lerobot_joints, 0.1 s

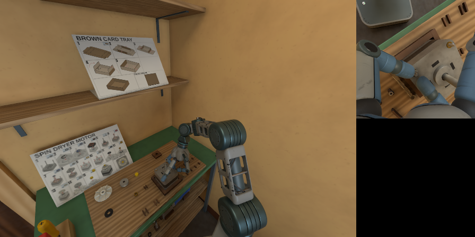R joints 62 -56 26 100 -45 63 0, 468 -38 102, -22 34 -91, 83 56 1, 12, tips 0 -15 127, 123 0 139, 0 15 127, -124 0 138. Torso joints 583. Base. Camera 24 128 731, 80 -33 -50, -38 -93 0
{"j1.pos": 61.6, "j2.pos": -56.5, "j3.pos": 25.9, "j4.pos": 99.6, "j5.pos": -44.7, "j6.pos": 62.6, "j7.pos": -0.5, "grip.pos": 7, "thumb_x.pos": 0.0, "thumb_y.pos": -15.1, "thumb_z.pos": 127.4, "index_x.pos": 123.2, "index_y.pos": 0.0, "index_z.pos": 138.9, "middle_x.pos": 0.0, "middle_y.pos": 15.4, "middle_z.pos": 127.1, "ring_x.pos": -123.5, "ring_y.pos": 0.0, "ring_z.pos": 138.2, "t1.pos": 583.4, "forward.pos": 0.0, "left.pos": 0.0, "turn_left.pos": 0.0}

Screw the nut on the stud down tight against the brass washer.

{"j1.pos": 60.0, "j2.pos": -58.6, "j3.pos": 32.2, "j4.pos": 90.1, "j5.pos": -47.8, "j6.pos": 73.1, "j7.pos": -13.7, "grip.pos": 7, "thumb_x.pos": 0.0, "thumb_y.pos": -15.5, "thumb_z.pos": 127.5, "index_x.pos": 123.9, "index_y.pos": 0.0, "index_z.pos": 138.2, "middle_x.pos": 0.0, "middle_y.pos": 14.7, "middle_z.pos": 127.2, "ring_x.pos": -123.3, "ring_y.pos": 0.0, "ring_z.pos": 138.3, "t1.pos": 584.3, "forward.pos": 0.1, "left.pos": 0.0, "turn_left.pos": 0.0}
